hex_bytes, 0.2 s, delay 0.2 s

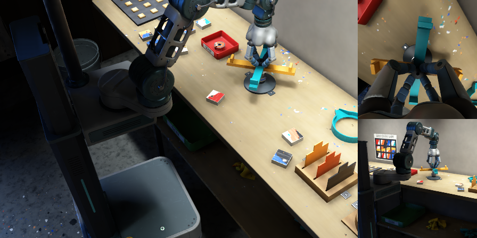R 209 1028 1281, 0 100 0, 54 0 -84, 23, tips 0 -19 156, 21 0 156, 0 22 157, -21 0 157. Base. Camera 1961, -6 71 70, 100 9 0

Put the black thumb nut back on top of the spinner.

802806801806808DA5F3C8008008007FF8007F38007FA7EA7FF8007F4800800800
